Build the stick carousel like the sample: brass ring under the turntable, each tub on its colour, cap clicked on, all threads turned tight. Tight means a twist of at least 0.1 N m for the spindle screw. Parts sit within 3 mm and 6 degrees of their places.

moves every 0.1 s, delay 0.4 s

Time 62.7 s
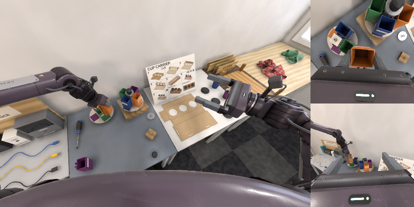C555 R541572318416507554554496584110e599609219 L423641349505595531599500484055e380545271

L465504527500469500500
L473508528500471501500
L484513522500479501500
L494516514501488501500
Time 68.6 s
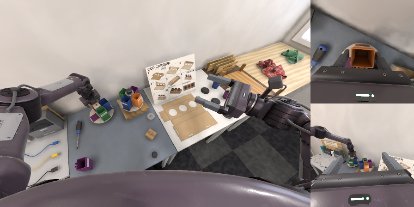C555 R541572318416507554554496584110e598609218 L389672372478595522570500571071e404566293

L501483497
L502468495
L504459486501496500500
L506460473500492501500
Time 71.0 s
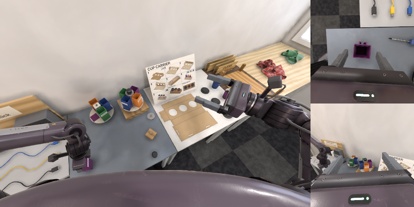C555 R541572319416507554554496584110e599609219 L402667275461591488468500595078e375560260

hold
L500500500
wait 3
L499509498
L498519497500501501500
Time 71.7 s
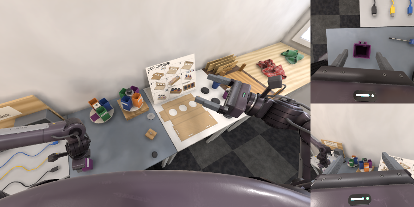C555 R541572318416507554554496584110e599609219 L403667275462591487468500595078e375560260

L496522497
L496521498500501500492
L497517497
L498512497
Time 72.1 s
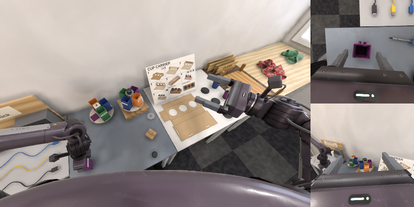C555 R541572318416507554554496584110e599609219 L402672274461591487469500595078e376561261

L499506498
hold
hold
L500499500500500500472
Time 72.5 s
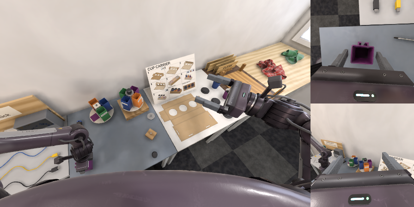C555 R541572318416507554554496584110e599609219 L401679274461591487470500595078e377564262

hold
hold
hold
hold
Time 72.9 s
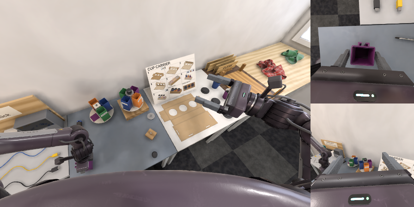C555 R541572318416507554554496584110e599609219 L400680273461591487470500595063e377565263

hold
L500486500
L500472503500503500500
L498466513500513500500
L496468523500523500500
L495476530500528500500
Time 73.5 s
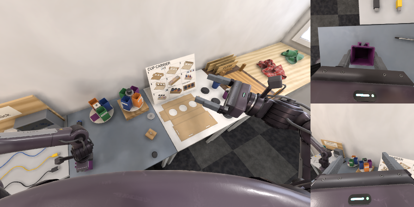C555 R541572318416507554554496584110e599609219 L400679274461591487470500595055e378565263

L494485533500530501500
L494489534501531501500
L495490534501531500500
L496490533500531500500
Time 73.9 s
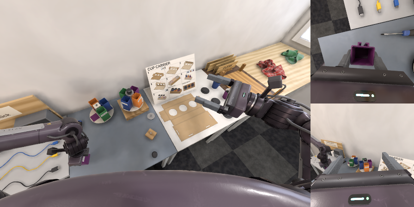C555 R541572318416507554554496584110e599609219 L399665283460591499499500600055e374558256

L496489533500531500500
L497489533500531500500
L497489533500531500500
L497489532500531499500
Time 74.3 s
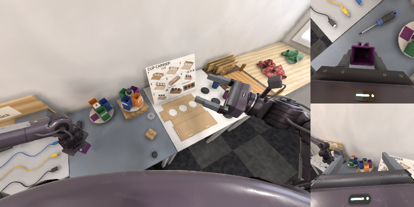C555 R541572318416507554554496584110e599609219 L397661296462591516539500592055e372555251

L497490531500532499500
L497489531501532500500
L498489531501531500500
L498489531500531500500
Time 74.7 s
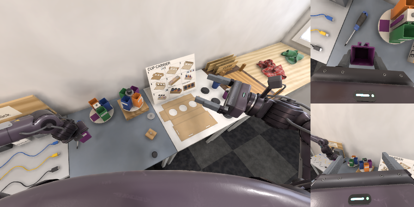C555 R541572319416507554554496584110e599609219 L395657312473591531576501565055e370552243

L499489531500531500500
L499489530500531500500
L498490529500531500500e502498521
L498489529501531500500e503496525
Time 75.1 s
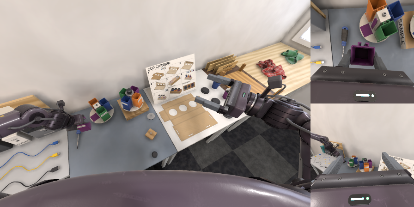C555 R541572319416507554554496584110e599609219 L394652326491591540597500522055e370551239

L498489529501531501500
L498492527500530501500
L499495524500527500500
L499500519500521500500
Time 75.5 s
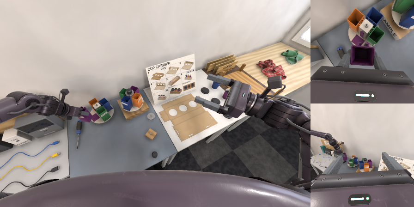C555 R541572318416507554554496584110e599609219 L393648340510591539597500475055e371551245

L500504511500514500500
L500504504
L500500500501502501500
hold
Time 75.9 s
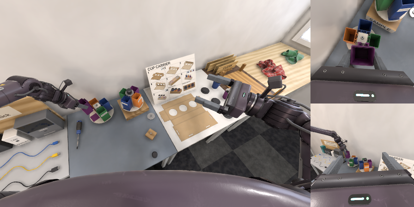C555 R541572318416507554554496584110e599609219 L392646351526591532578500437055e374550258

L501499498500500500500
hold
hold
L501500499
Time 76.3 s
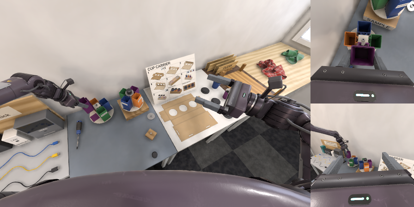C555 R541572318416507554554496584110e599609218 L391647353528591530571501430055e377550264

L501501497
L501503497
L501503498500500499500
L501503500
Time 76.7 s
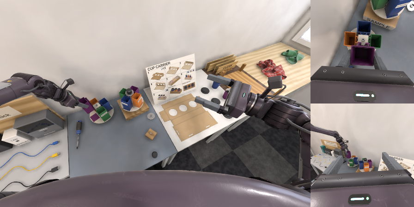C555 R541572318416507554554496584110e599609218 L391647353528591529571500430055e377550264

L501503500
L501504500
L501504499
L501504498
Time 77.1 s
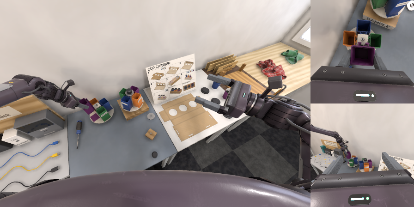C555 R541572318416507554554496584110e599609219 L391649353529591529571499430055e377551265

L501504499
L501502499
hold
hold
